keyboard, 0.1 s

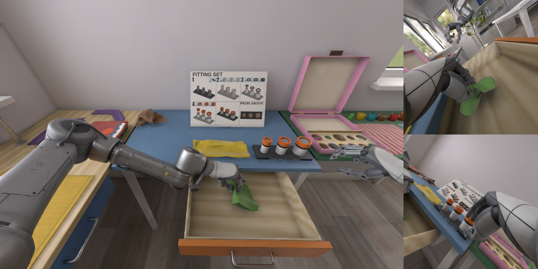R 470 394 339, -32 77 56, -38 -64 66, 28, tips 15 29 134, 26 73 135, 6 73 136, -11 44 71. L 131 533 334, 37 93 0, -93 37 1, 0, tips 17 -43 133, 25 -60 135, 6 -58 134, -11 -47 60. Base. Head 0 38. Camera 1256, 0 62 79, 100 0 0

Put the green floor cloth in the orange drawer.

L> a1
